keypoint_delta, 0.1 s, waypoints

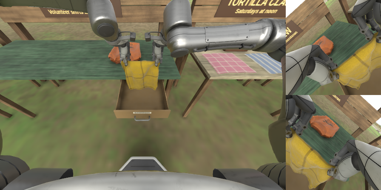R 70 281 461, 0 100 0, -14 0 99, 0, tips 17 39 135, 26 53 135, 10 55 137, -11 52 131. L -87 282 461, 0 100 0, -14 0 -99, 0, tips 17 -42 134, 27 -56 136, 4 -57 136, -11 -52 131. Base. Head 0 50. Camera 1316, 0 77 64, 100 0 0

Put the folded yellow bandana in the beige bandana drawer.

R503513486502499499501499499t506541479i492478488m495486492r500500500 L502513485501499494501500503t505462479i493522489m502514493r500500500 B500500500 E499500
